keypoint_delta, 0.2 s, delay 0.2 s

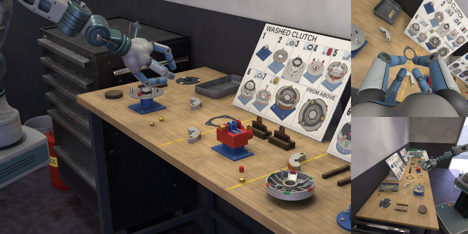R -50 469 1639, 71 61 36, 39 9 -92, 28, tips 0 -24 157, 23 0 157, 0 23 157, -23 0 157. Base. Camera 654, -2 35 94, 100 5 0

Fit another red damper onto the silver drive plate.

R555504410523505457517480456t500500500i500500500m500500500r500500500 B500500500
